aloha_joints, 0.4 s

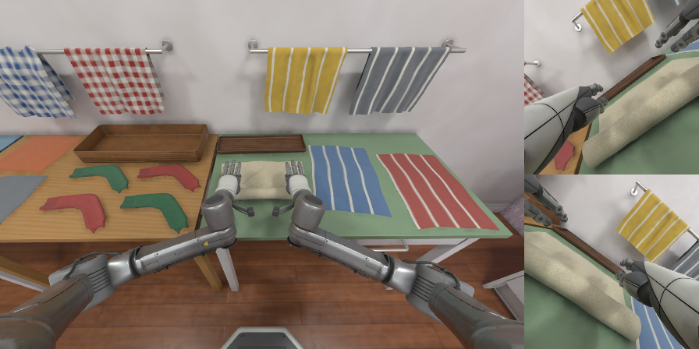R joints 24 31 -56 112 -20 -73 73, 615 -110 837, 41 0 -91, 91 0 41, 39, tips 30 105 101, 29 155 105, 5 166 110, -19 157 105. L joints 28 33 -61 112 -20 -74 77, 615 101 837, 41 0 -91, -91 0 -41, 40, tips 30 -104 101, 29 -155 105, 4 -166 110, -19 -157 105. Torso joints 727. Base. Head 0 46. Camera 135 0 1427, 70 0 -72, 0 -100 0
[0.481, 0.571, -1.059, 1.952, -0.342, -1.298, 1.343, 0.38, 0.030, -0.104, 0.101, 0.029, -0.155, 0.105, 0.004, -0.166, 0.110, -0.019, -0.157, 0.105, 0.423, 0.541, -0.981, 1.954, -0.354, -1.275, 1.266, 0.38, 0.030, 0.105, 0.101, 0.029, 0.155, 0.105, 0.005, 0.166, 0.110, -0.019, 0.157, 0.105, 0.727, 0.000, 0.000, 0.000, 0.000, 0.799]

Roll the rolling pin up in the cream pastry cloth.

[0.385, 0.560, -1.097, 1.847, -0.649, -1.164, 1.501, 0.38, 0.030, -0.104, 0.101, 0.029, -0.155, 0.105, 0.004, -0.166, 0.110, -0.019, -0.157, 0.105, 0.326, 0.534, -1.023, 1.846, -0.674, -1.117, 1.448, 0.38, 0.030, 0.105, 0.101, 0.028, 0.155, 0.105, 0.005, 0.166, 0.110, -0.019, 0.157, 0.105, 0.727, 0.000, 0.000, 0.000, 0.000, 0.799]
